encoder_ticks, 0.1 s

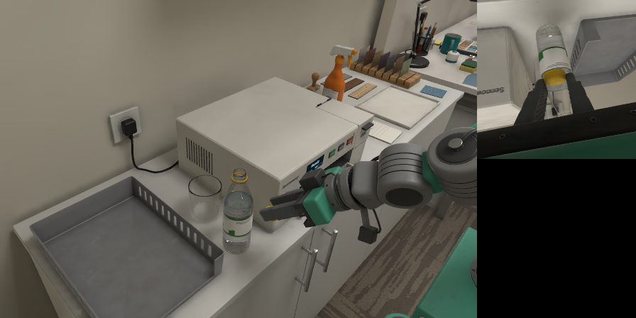R joints -55 -13 16 127 32 9 -153, 465 269 163, 74 15 -65, -20 98 1, 30. Torso joints 379. Camera 164 698 652, 55 -59 -59, -72 -70 4
1424,1900,2228,3490,2408,2150,303,30,379

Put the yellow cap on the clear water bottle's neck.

1396,1881,2184,3450,2457,2252,269,0,379
